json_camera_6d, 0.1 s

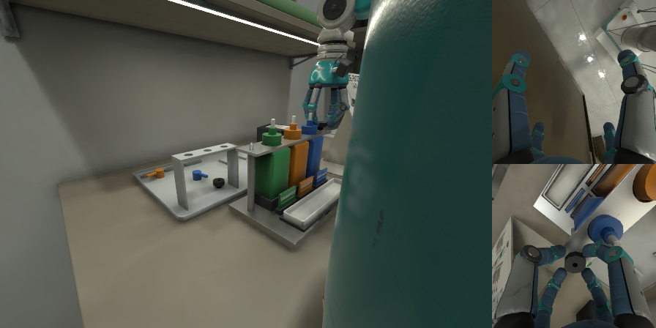R 179 -101 472, -2 94 35, -65 -28 71, 33, tips 0 -23 123, 24 0 124, 0 23 123, -23 0 123. L -445 50 -293, 0 94 35, 51 -30 81, 126, tips 0 73 123, 73 0 123, 0 -73 123, -73 0 123. Base. Head -60 20. Camera 222, 0 -94 -35
{"right": {"position": [0.179, -0.101, 0.472], "rotation": [-0.764, 0.214, -0.609, -0.645, -0.280, 0.711], "gripper": 0.033, "thumb": [0.000, -0.023, 0.123], "index": [0.024, 0.000, 0.124], "middle": [0.000, 0.023, 0.123], "ring": [-0.023, 0.000, 0.123]}, "left": {"position": [-0.445, 0.050, -0.293], "rotation": [-0.861, -0.176, 0.476, 0.508, -0.302, 0.807], "gripper": 0.126, "thumb": [0.000, 0.073, 0.123], "index": [0.073, 0.000, 0.123], "middle": [0.000, -0.073, 0.123], "ring": [-0.073, 0.000, 0.123]}, "base": [0.000, 0.000, 0.000], "head": [-1.039, 0.357]}

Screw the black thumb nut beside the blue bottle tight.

{"right": {"position": [0.179, -0.102, 0.472], "rotation": [-0.760, 0.214, -0.613, -0.649, -0.276, 0.709], "gripper": 0.033, "thumb": [0.000, -0.023, 0.123], "index": [0.024, 0.000, 0.124], "middle": [0.000, 0.023, 0.123], "ring": [-0.022, 0.000, 0.123]}, "left": {"position": [-0.445, 0.050, -0.293], "rotation": [-0.861, -0.176, 0.477, 0.508, -0.302, 0.807], "gripper": 0.126, "thumb": [0.000, 0.073, 0.123], "index": [0.073, 0.000, 0.123], "middle": [0.000, -0.073, 0.123], "ring": [-0.073, 0.000, 0.123]}, "base": [0.000, 0.000, 0.000], "head": [-1.039, 0.357]}
